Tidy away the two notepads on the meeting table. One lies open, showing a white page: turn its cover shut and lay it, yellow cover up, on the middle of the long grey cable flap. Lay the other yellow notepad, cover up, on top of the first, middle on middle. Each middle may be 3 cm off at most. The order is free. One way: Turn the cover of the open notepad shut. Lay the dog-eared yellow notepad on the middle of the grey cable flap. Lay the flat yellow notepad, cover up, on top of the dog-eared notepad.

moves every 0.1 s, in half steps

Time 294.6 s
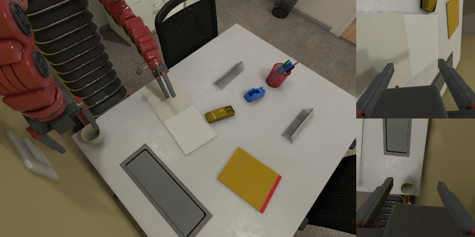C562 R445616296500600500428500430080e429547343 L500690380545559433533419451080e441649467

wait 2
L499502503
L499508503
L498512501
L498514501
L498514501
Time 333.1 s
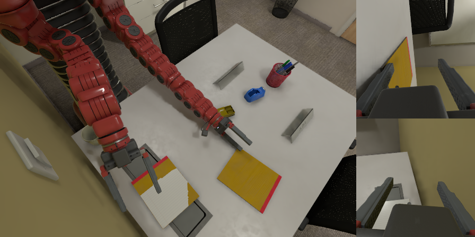C562 R484631262538557427412499453080e437618350 L580693322572512432509401492080e494674402

L496512506
L496512506503500501500
L497512503509500509500
R498500501 L499512503516500517500
L499514503521500523500
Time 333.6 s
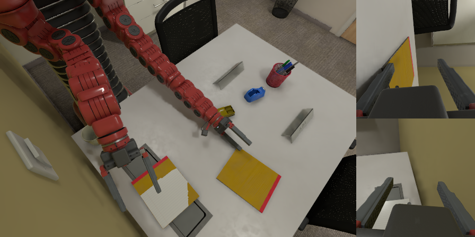C562 R484631262538557427412499453080e437618350 L579693322572517432512401489079e494674402

L497514503525500526500
L495514504526500528500
L494516507528500527500
L489516514528500527500
L483518521526500528500
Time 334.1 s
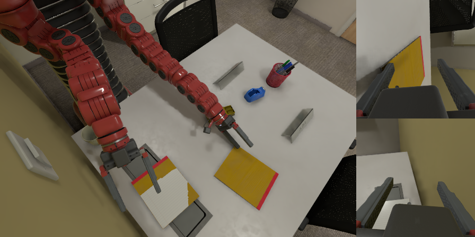C562 R484631262538557427412499453080e437619350 L579694323567539437528408473079e497665401

L475518527526500528500
L470520531526500528500
L465520535525500526500
L463520539524500524500
L463518539518500520500
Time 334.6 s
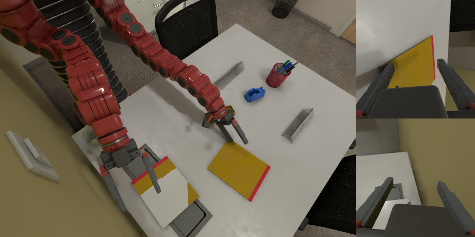C562 R484631262538557427412499453080e437619350 L573696329559559444543419459079e497661401

L464516538513500514500
L473514528509498509500
hold
hold
hold
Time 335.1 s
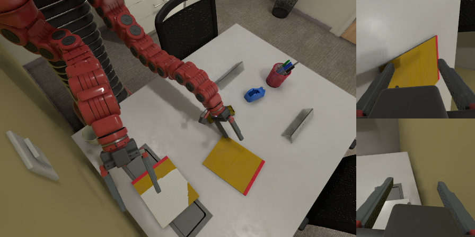C562 R484631263538557427412499453080e437619350 L569696333556564447546423457079e495663403

hold
L498494501
L497478497500502500500
L494470483493504494500
L492466464484506485500
L489474441477506478500
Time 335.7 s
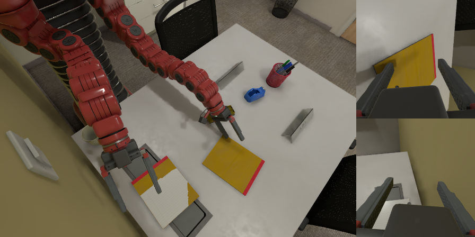C562 R484632262538557427412499453080e437619350 L569693331557561445544421458080e495663402

L486482425470508472500
L484488415465510467500
L484490415465510465500
L483498429471508469500
L484508446477506478500
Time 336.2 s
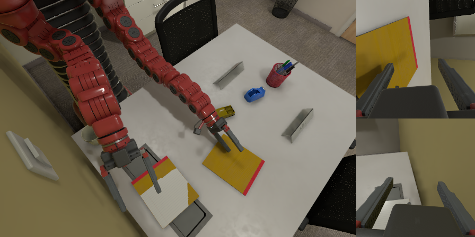C562 R484632262538557427412499453080e437619350 L567691317563539433527408472080e490670399

L490518467484504485500
L491528484493502494500
L479524492506504504500
L461522491517506514500
L442520489529508524500
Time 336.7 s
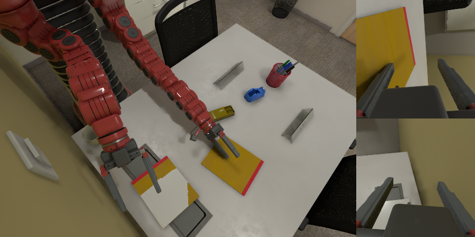C562 R484631263538557427412499453080e437619350 L564694310563532429521405476079e488672397

L430522486536508530500
L420524488542508534500
L417524496542508534500
L415524516538508531500
L416524538531506525500
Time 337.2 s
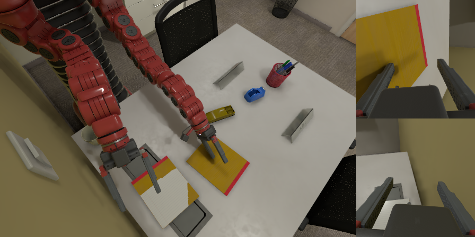C562 R484632262538557427412499453080e437619350 L550696309550559437536419453079e486662392

L417522555522506519500
L422518566514504511500
L427516571
L428514574506502504500
L428514574
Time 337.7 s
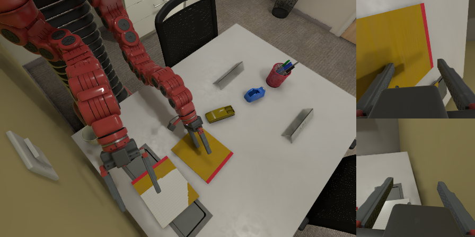C562 R484631262538557427412499453080e437619350 L534697320543568441541427445078e477671396

L429514576506502504500
L429516576507502506500
L426518575510502508500
L426518575513502509500
L427518572512502508500
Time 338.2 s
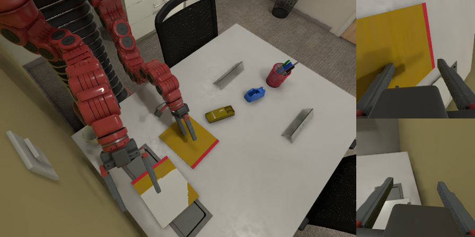C562 R484631262538557427412499453080e437619350 L520697335541571443542430442078e467679403

L436512566503502503500
L449508556494502496500
L464506541490502493500
L477506526
hold
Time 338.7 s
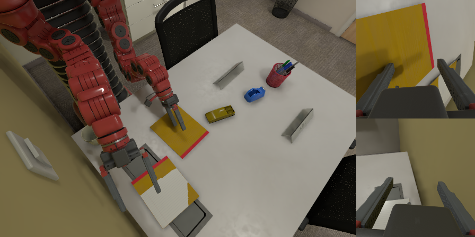C562 R484631262538557427412499453080e437619350 L510697345541569441539428443078e459685410

L494508507
hold
hold
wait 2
R501494502
R501490502e502490499 L498510501e502502505
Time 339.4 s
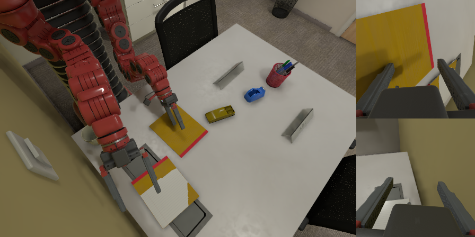C562 R484631262538557427412499453080e437618350 L510697346541569441539428443079e458685411

R500484500 Le499500507
R498480501e500480500 Le498498510
R498476501e500476500 Le495496509
R498470501e502470499 Le494494511
R500464500e502466499 Le492492512
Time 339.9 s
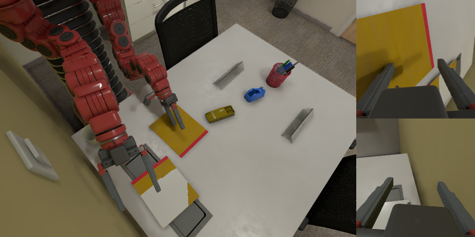C562 R484627263538557427412499453080e437615350 L510697346541569441539428443079e458684412

R500460500e502460499 Le491490513
R500456500e502456499 Le490488516
R501452502e502452499 Le488486517
R499448503e502448499 Le489484518
R499446503e502446499 Le489482518
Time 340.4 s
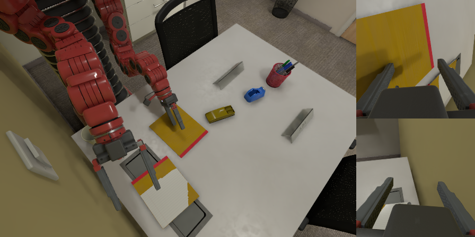C562 R484619262538557427412499453080e437606350 L510697346541569441539428443079e456680415

R498442501e502444499 Le489480518
R500440500e502440499 Le489478518
R500438500e502438499 Le489476518
R500438500e502438499 Le489474518
R499436503e502438499 Le490474518
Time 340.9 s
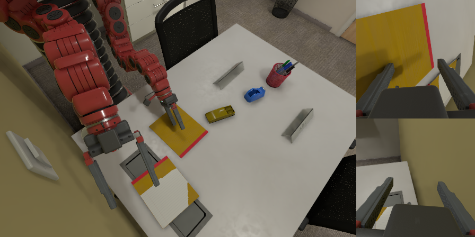C562 R484606262538557427412499453080e437594350 L510697345541569441539428443079e454675418

R499436503e502438499 Le492474517
R498436501e502436499 Le491474515
R500438500e502436499 Le493472514
R500438500e502438499 Le493470514
R500440500e502440499 Le493468514
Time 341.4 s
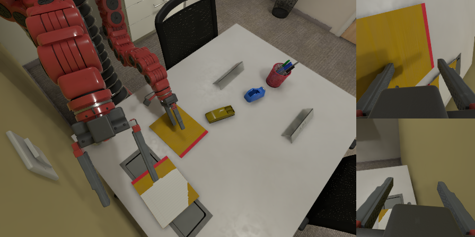C562 R484594262538557427412499453080e437582350 L510697345541569441539428443079e452669421

R498442501e500442500 Le495468513
R498446501e500446500 Le495468513
R499448503e502450499 Le497468512
R501452502e502452499 Le498470510
R500456500e502456499 L500510504e499474507
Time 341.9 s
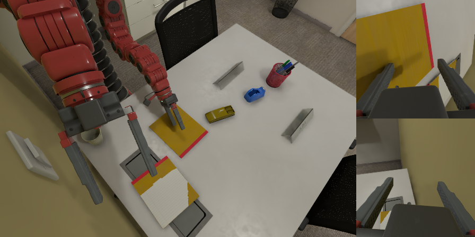C562 R484583262538557427412499453080e437572350 L510697345541569440539427443079e451662423

R500462500e502460499 Le498478505
R498466501e502466499 Le500480504
R499470503
R501476502e502476499 L500508504e502488504
R501482502 Le502490504
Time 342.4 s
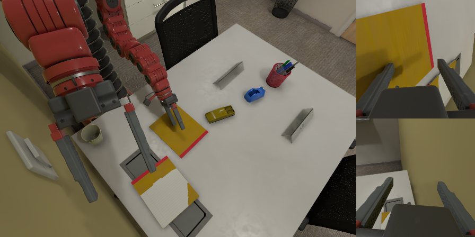C562 R484578263538557427412499453080e437565350 L510697345541569440539427443079e450658424

R500486500
hold
hold
hold
L496508506
L488510521500500500500
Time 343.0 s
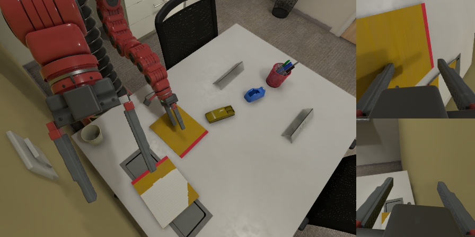C562 R484577262538557427412499453080e437564350 L510697346541569440539427444079e450657425

L477510537
L462510557497500499500
L454510569497500497500
L446510575494502496500
L441510577493502494500
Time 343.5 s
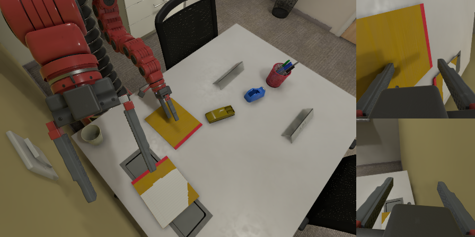C562 R484577262538557427412499453080e437564350 L502696357543566438537425446079e442660435

L438510576493504494500
L435510575493504494500
L434510574493504494500
L434510574491504495500e439514593
L434510572491504495500e442510594
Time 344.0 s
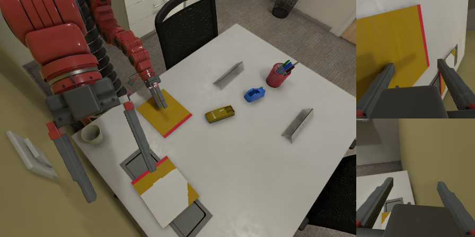C562 R484577262538557427412499453080e437563350 L490696371544559433533419450078e429664452

L434510572492504497500e444506595
L434510574494504496500e442502594
L434510572494504496500e444498594
L433510574493504494500
L434510572493504494500
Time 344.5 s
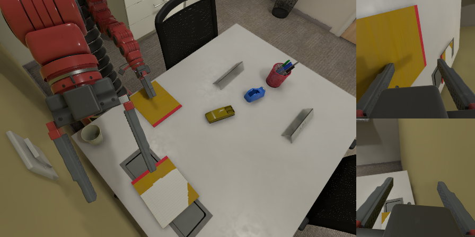C562 R484577262538557427412499453080e437563350 L477695385545553428528415455078e417664471

L439508565494504496500
L449508556495504498500
L463508539
L475504527498500501462
L485490516497500497500
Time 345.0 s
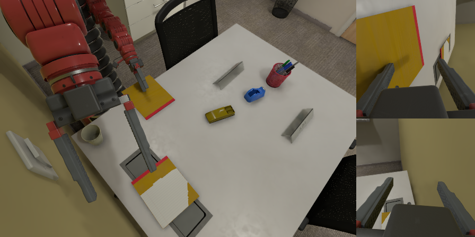C562 R484577262538557427412499453080e437563350 L469695394545549425525413458079e409661485

L489474514491500495500
L485468524485500491500
L477474541482500489500
L461490570476500485500
L450502593469500481500
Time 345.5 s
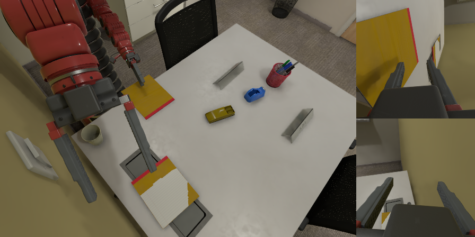C562 R484576262538557427412499453080e437563350 L465691401547538420519407468041e406659494

L445510606465500481500
L448514603465500481500
L461530579469500481500
L475548551472500482500
L486564526472500482500
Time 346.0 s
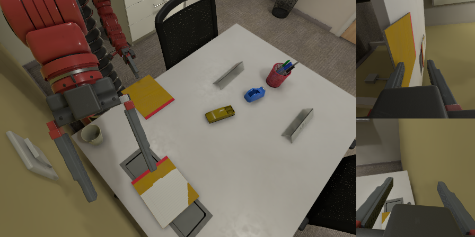C562 R484576263538557427412499453080e437563350 L457697417550514415507401488041e404659513

L492570510476500485500e519568465
L503554488482498489500e520558452
L515534469489498494500e518544448
L525512454e522530453
L528504455e521520460
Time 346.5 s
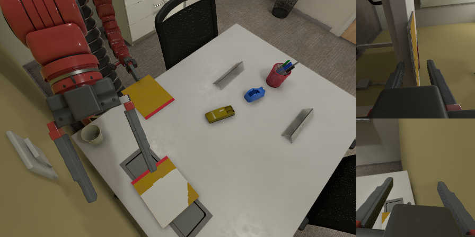C562 R484577262538557427412499453080e437563350 L459706413551501414501400499041e408669505

L522500466e515510471
hold
L502500495
hold
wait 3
L499500503
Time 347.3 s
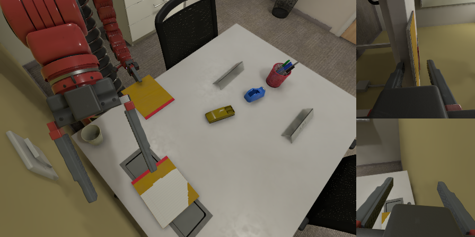C562 R484577262538557427412499453080e437563350 L461706410551502414501400499041e410671501

hold
hold
L500500500500500500460
hold
hold
hold
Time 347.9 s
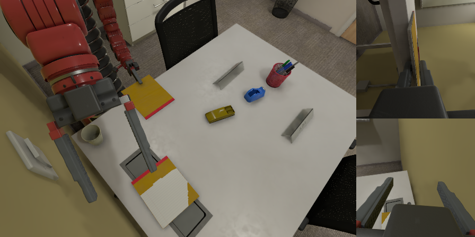C562 R484577262538557427412499453080e437563350 L461706410551502414501400499007e410671501

hold
hold
L498486501
L498466501
L501434497
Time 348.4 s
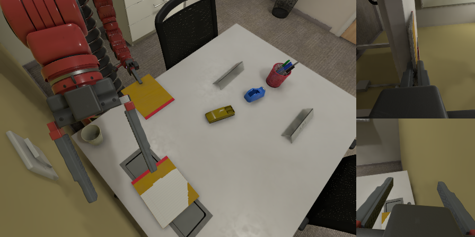C562 R484577262538557427412499453080e437563350 L461704410551503414502400498005e410670502

L504402489499502498500
L510390474502502499500
L518396452504504500500
L530414425508506503500
L540434399511510504500
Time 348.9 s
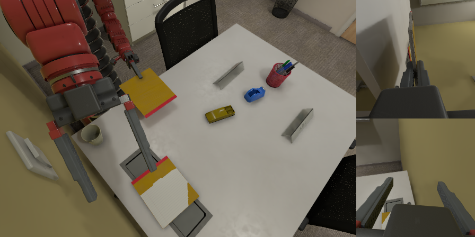C562 R484577262538557427412499453080e437563350 L465686401549507413503400494005e409663503

L548450382514512507500
L552460373514512507500
L553462371517512508500
L553464371517510508500
L553464371519512507500
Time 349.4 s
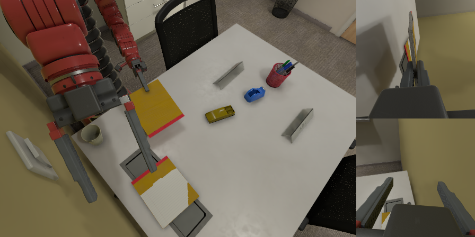C562 R484577262538557427412499453080e437564350 L475678376542519411507402483005e423665484

L553462369517512508500e604496372
L553460371517512508500e610488369
L552462373517510508500e609478367
L549464386515508509500e596474378
L540470405511508506500e578474397
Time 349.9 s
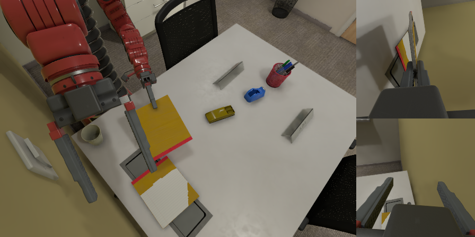C562 R484577262538557427412499453080e437564350 L486672351533531411511405471005e443663459

L528478435509506505500e554478425
L514486463e530486456
Le514494478
L500494496
hold
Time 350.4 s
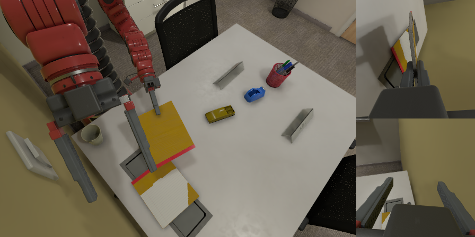C562 R484577262538557427412499453080e437564350 L488670345531535411512406467005e450660450

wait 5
L500496500
hold
hold
hold
L498496501
R496504502 L498494501
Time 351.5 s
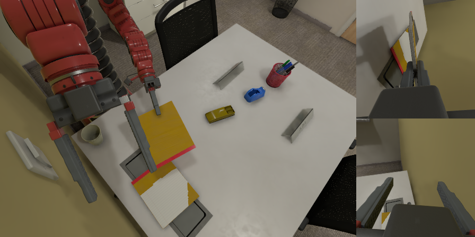C562 R484577262538557427412499453080e437564350 L489670345531535411512406467005e450660450

R496514502e502514499 Le502510495
R499526503e502526499 Le505518491
R499534503e502534499 Le507528490
R498536501e502536499 L498498501e507528490
R496534502e502534499 Le507526490
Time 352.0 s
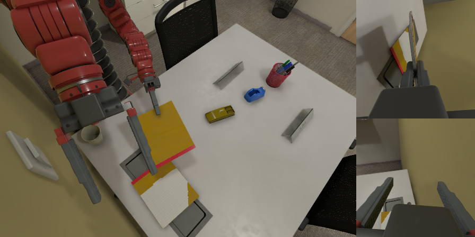C562 R484581262538557427412499453080e437569350 L488669344531535411511406467005e450663449

R496526502e502528499 L498498501e505520491
Le504514494
hold
hold
hold
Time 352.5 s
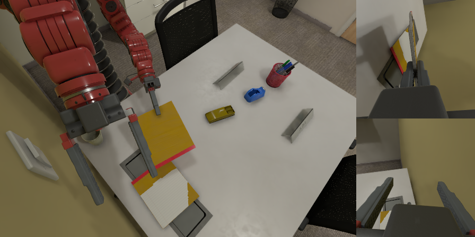C562 R484585262538557427412499453080e437572350 L488670344531534411512406468005e451666448

hold
L500498480499498498500
L502498455500496500500
L502498418500492500500
R498498501 L503500389501490502500
L502504368503488501500
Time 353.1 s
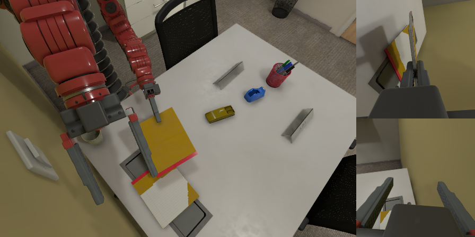C562 R484585262538557427412499453080e437572350 L490670334534535413513406468005e449666437

L499500358503488501500e477468352
L498500354503488501500e479458351
L498500356503488501500e483450356
L496504366503488501500e487446365
L496512379503490501500
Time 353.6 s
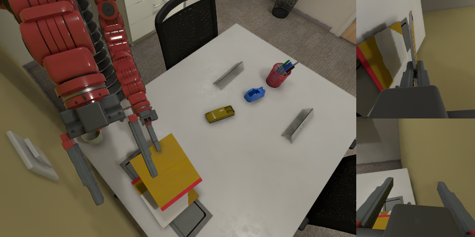C562 R484585262538557427412499453080e437572350 L491671306541537417517407467005e445658408

L492528409503492501500
L492548442505496502500
L490566478506498504500
L491576500509500505535
L492572510511500506500
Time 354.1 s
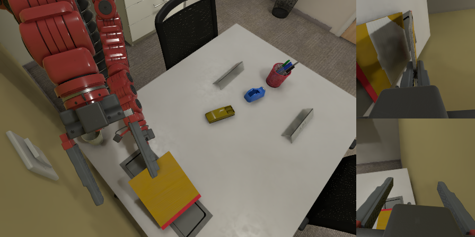C562 R484585262538557427412499453080e437572350 L489681293544540420519408465005e444653396

L494568511517500508500
L496558511521500512500
L496552511524500513500
L495548509526500514500
L492544510526500514500
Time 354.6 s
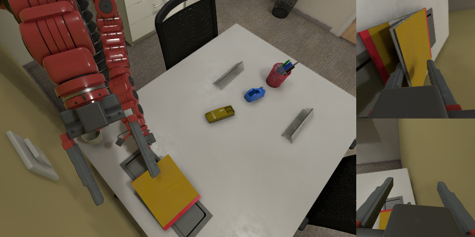C562 R484585262538557427412499453080e437572350 L489693295540554426526416453040e445652394

L489530518520500511500
L485516529
L483504536
L481498540
L479498540
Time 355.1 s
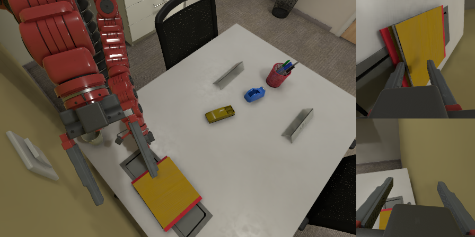C562 R484585262538557427412499453080e437572350 L486698300538562431529422445040e444652395

L482488537498500501540
L488478541
L497458543500500500500
L506432548
L510414552
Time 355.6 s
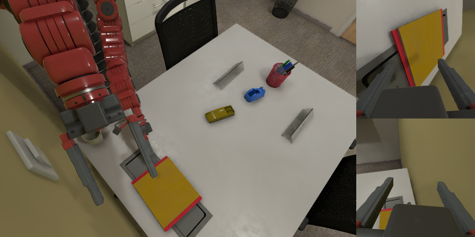C562 R484585262538557427412499453080e437572350 L484692308537562431530421446080e441656402

L511418550
L509430540
L507456525
hold
hold
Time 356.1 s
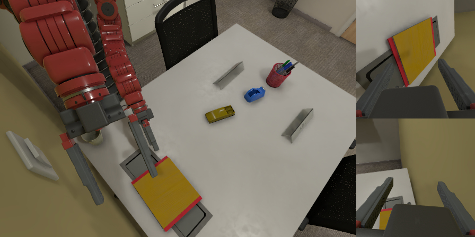C562 R484585262538557427412499453080e437572350 L486680315537562431529421446080e441654406

hold
hold
hold
hold
L499498503
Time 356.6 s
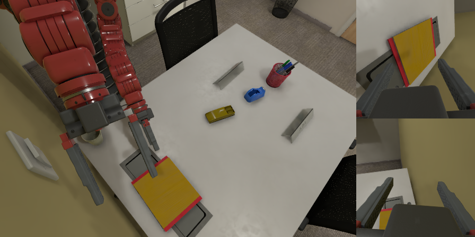C562 R484585262538557427412499453080e437572350 L486680315538562431529421446080e441654406

hold
hold
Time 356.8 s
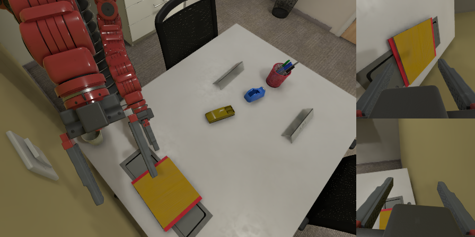C562 R484585262538557427412499453080e437572350 L486680315538562431529421446080e441654406

hold
L501498502
done
